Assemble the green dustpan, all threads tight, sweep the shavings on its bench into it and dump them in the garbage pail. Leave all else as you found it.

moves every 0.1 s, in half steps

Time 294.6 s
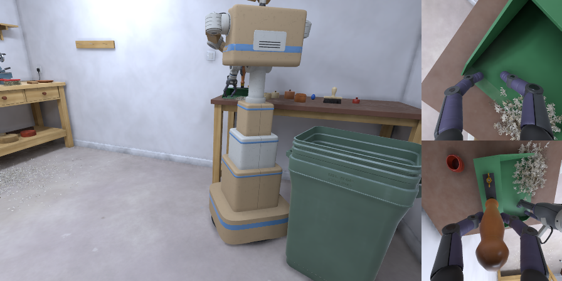C518 R566515740500600500438500421025t500479645i500521646e603432702 L537556717489595529593500538030t500524646i500477646e506459678

R501494496500614500500e494502498 Li500499501
R500494496500614500500e492502497
R500496496500612500500e494502498
R501494496500610500500e496500499
R501494496500612500500e496502499
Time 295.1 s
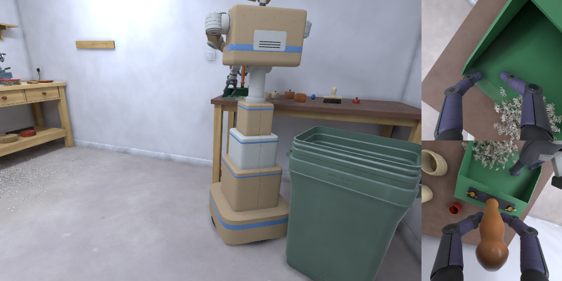C518 R566515740500600500401500515025t500479645i500521646e603432702 L537556717489595529593499538030t500523646i500477646e506459678

R501496496501614498500e494500498
R501496496501612498500
R501494496500612500500e494504498
R502494494502612501500
R502496494502588501500e497508497
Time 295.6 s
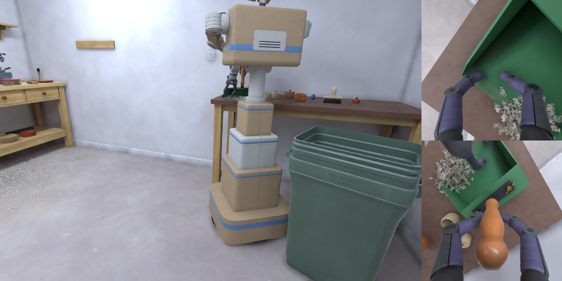C518 R566515740500600500465500594025t500479645i500521646e603433702 L537556717489595529592499538030t500524646i500477646e506458678

R502494494500544500500
R501494496
hold
hold
R502494494500498500500t500514495i500478492
